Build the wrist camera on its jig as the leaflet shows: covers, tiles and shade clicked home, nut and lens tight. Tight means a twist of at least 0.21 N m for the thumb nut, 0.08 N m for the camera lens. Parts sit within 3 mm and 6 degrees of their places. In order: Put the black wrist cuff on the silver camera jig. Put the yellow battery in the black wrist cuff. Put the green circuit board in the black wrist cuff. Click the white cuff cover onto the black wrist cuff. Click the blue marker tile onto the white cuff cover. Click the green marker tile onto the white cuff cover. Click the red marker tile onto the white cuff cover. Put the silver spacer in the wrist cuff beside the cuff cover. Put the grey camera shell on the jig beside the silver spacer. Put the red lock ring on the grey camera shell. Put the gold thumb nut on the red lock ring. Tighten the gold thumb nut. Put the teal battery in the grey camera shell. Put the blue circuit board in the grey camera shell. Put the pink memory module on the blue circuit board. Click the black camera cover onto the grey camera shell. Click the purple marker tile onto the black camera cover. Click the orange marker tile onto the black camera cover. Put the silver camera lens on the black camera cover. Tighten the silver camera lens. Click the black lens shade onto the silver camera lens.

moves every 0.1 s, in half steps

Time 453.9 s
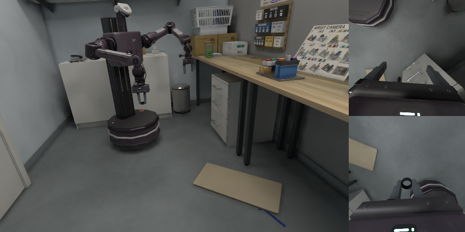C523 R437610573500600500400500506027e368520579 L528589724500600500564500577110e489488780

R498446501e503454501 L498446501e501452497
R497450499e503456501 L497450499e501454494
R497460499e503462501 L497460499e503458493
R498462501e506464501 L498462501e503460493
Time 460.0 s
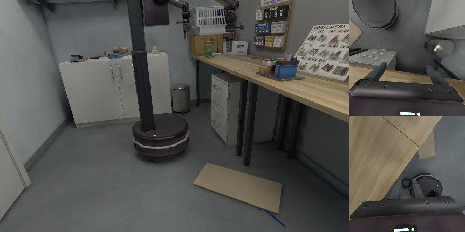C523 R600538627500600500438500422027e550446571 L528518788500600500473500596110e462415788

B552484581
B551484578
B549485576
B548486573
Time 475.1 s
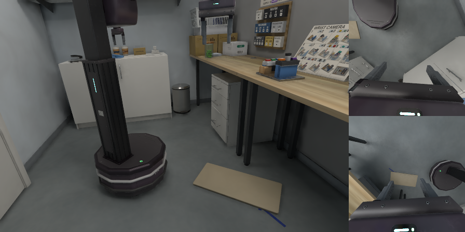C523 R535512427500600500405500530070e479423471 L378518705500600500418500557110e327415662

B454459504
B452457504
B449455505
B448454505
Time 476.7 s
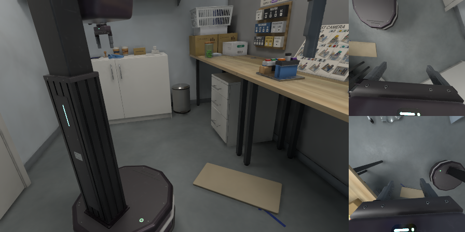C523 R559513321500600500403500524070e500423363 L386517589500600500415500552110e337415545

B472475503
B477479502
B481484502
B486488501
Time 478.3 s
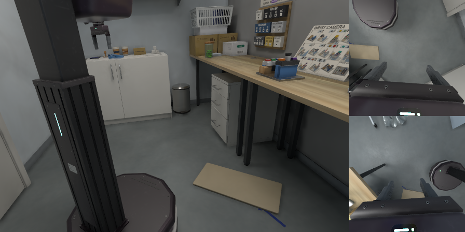C523 R563513306500600500403500524070e504423347 L387518573500600500414500552110e339415527

R525524536499488503500
R546542566499480506500
R563556598497474507500
R571568631496466505500
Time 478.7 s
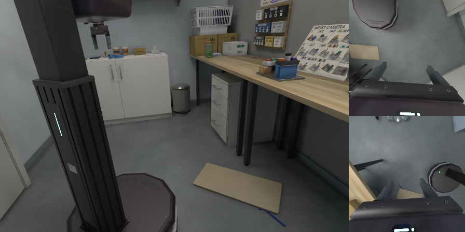C523 R572521319497600499401497510070e511426349 L387518572500600500414500552110e339415527

R574574663497460502500
R571576694499454498500
R562574725501450494500
R544566749503448491500e572538547
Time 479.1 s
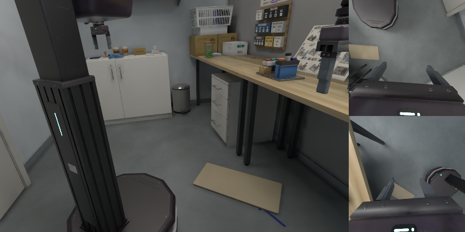C523 R588538361498600496403497476070e525432356 L388518573500600500414500552110e339415527

R520552766506448488500e573540556
R491536774510450486500e570532566
R462520775515452483500e565528569
R432506759520454484500
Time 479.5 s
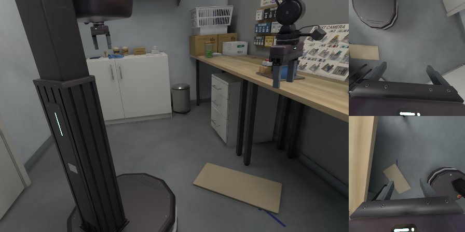C523 R589548414506600502417506445070e541440370 L388518573500600500414500552110e339415527

R414486740523458484500
R399478709522462487500
R397472674522468490500
R401470637521472492500
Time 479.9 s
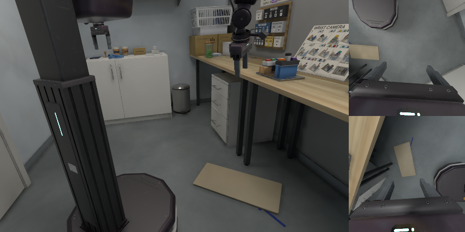C523 R567544468514596523441527424070e550445385 L387518573500600500414500552110e338415527

R411472603518478495500e521506548
R431476570515486497500e513500537
R458482541509492499500
R481494515504496499500
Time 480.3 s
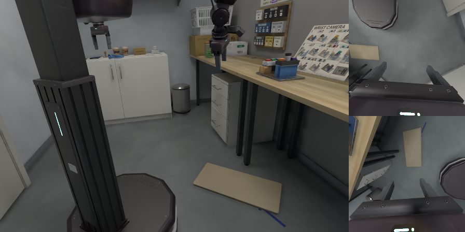C523 R551539485514593535452537421070e553446392 L387518573500600500414500552110e338415527

R495498503
hold
hold
hold
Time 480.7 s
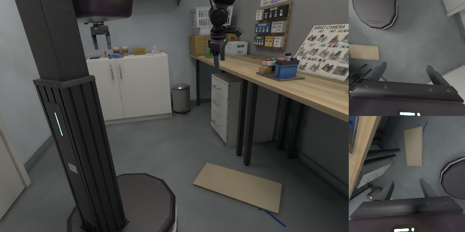C523 R551539486514592536452538421070e553446392 L387518573500600500414500552110e338415527

hold
R501500497
R502500496
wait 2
R499498498
hold
L494498499
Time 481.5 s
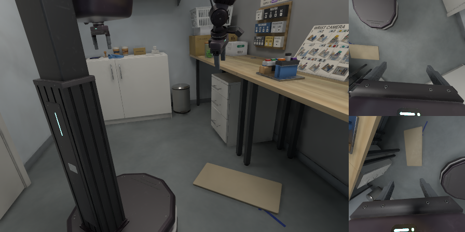C523 R551539486514592536452538421070e553446392 L387518573500600500414500552110e339415527

L490498500502502499500
L487498502504504499500
L482500503504506499500e495498493
L476500504504506499500e493496490
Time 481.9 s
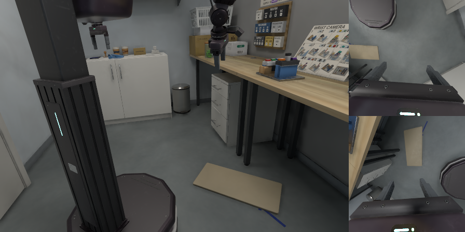C523 R551539486514592536452538421070e553446392 L385518573501600502416500554110e336415525

L473502504504508499500e488500489
L473502504506510498500e484504487
L471504503506512498500e481508484
L471508501507512500500e481512484
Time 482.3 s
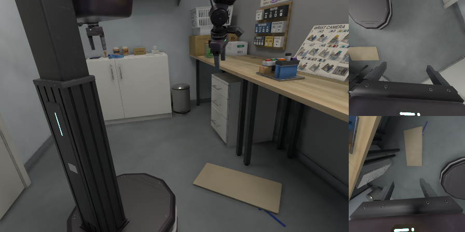C523 R551539486514592536452538421070e553446392 L379519575502600506420498560110e332417521

L473512499509514499500
L476514497508516497500e477518482
L484518494508520497500e479522483
L488520494508522497500e479528483
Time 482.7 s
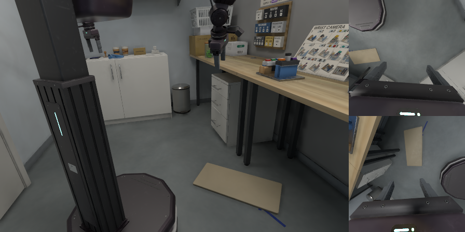C523 R551539486514592536452538421070e553446392 L374522575505599511428496570110e327420517

L496524491507524495500e481536487
L503526491508526497500e483538490
L512528489508526497500e485540493
L521528488508530497500e487544495
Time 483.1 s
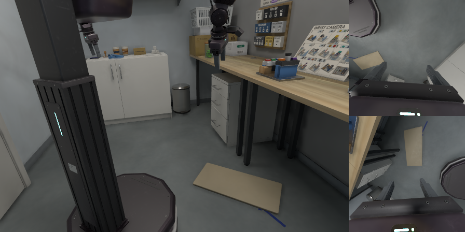C523 R551539486514592536452538421070e553446392 L375528573510598515443493582110e323427514

L530528487508532497500e488548496
L537528487508534497500e494544502
L544526489510536498500e501538509
L546524490510536498500e504536512
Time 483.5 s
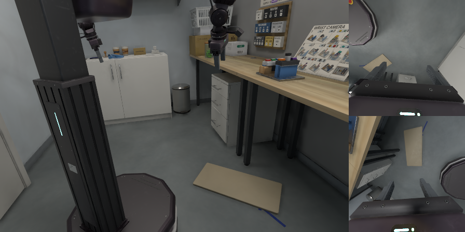C523 R551539486514592536452538421070e553446392 L383535571516597518466489593110e321436513

L552518491512536499500e505536514
L554516490511538502500
L554514490511538502500
L550510492513536501500
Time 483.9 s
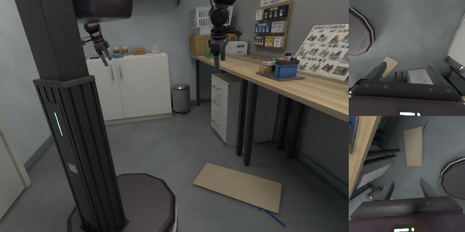C523 R551539486514592536452538421070e553446392 L395539570521596520494481598110e323443517

L548506491514536503500e513522518
L546502492512534504500e516518523
L542500498512532504500e517512525
L538500498513530505500e517504525
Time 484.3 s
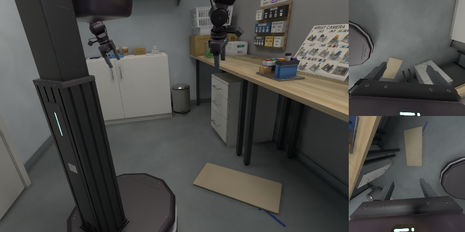C523 R551539486514592536452538421070e553446392 L405540569524594523520472594110e326446520

L532498497513528505500e515500521
L527496496511526505500e515500519
L522496497509522506500e514502517
L518496497508518504500e512502514
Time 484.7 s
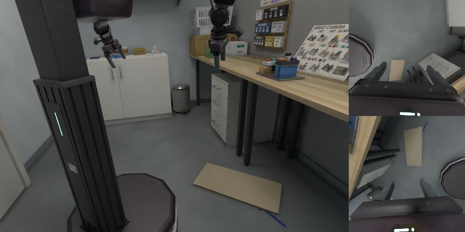C523 R551539486514592536452538421070e553446392 L411540568525593526537466586110e329446524

L513498498507514503500e510500510
L510498500507510503500e510498510
L506498498504508502500
L503498498
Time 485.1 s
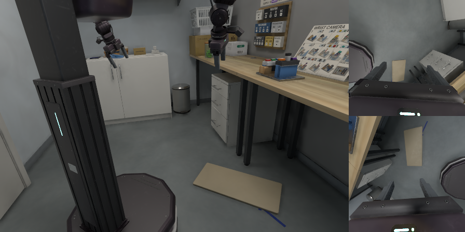C523 R551539486514592536452538421070e553446392 L414539569525593528547463580110e331446526

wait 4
L499498498
L498498497
hold
L499498498
hold
hold
hold
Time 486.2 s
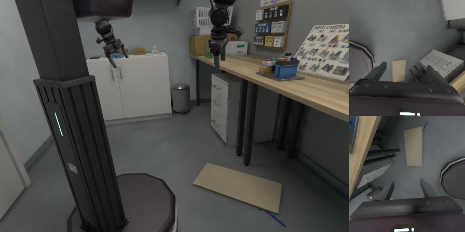C523 R551539486514592536452538421070e553446392 L414539568525593528548463580110e331446526

R499502498 L499502498
R499508498e501512504 L499508498e502512503
R499516498e501520504 L499516498e502520503
R499522498e502526503 L499522498e503526501
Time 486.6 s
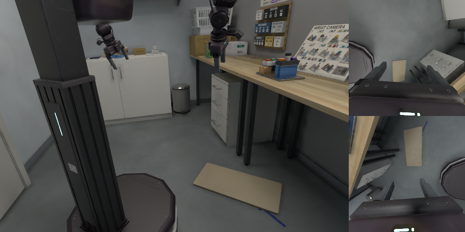C523 R551542486514592536452538421070e553448392 L414542568525593528548463580110e331448526

R499528498e501530504 L499526498e502530503
R499534498e501536504 L499534498e502536503
R499538498e499542503 L499538498e502542503
R499544498e499548503 L499544498e502546503
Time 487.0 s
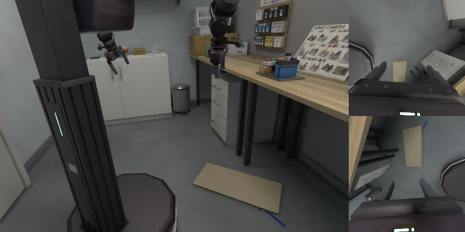C523 R551550486514592536452538421070e553456392 L414550568525593528548463580110e331456526

R499550498e501550504 L499550498e504550502
R499554498e503546508 L499556498e506548505
R499552498e502544506 L499552498e505546504
R500538500e501542504 L500538500e502542503
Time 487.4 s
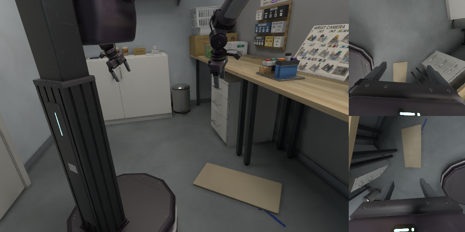C523 R551562486514592536452538421070e553466393 L414562568525593528548463580110e331466526

R499538498e501542502 L499538498e502542503
R499540498e501544502 L499540498e501544502
R501542497e501544504 L499542498e502544503
R501542497e501542504 L499542498e502544503
